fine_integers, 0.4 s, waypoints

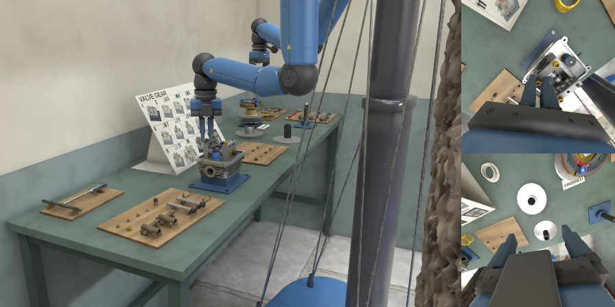R 562 -394 265, 0 0 -100, 0 -100 0, 94. L 367 205 154, 0 0 -100, -73 -68 0, 14. Base. Camera -435 1143 484, 58 -76 -30, -80 -60 0
56225,-39355,26458,31416,0,-8,9400,36672,20484,15436,28773,-12530,-14,1393,0,0,0

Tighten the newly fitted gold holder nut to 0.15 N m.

56237,-39345,26470,31416,0,-5,9400,36624,20507,15425,28756,-12572,-14,0,-1,13,1
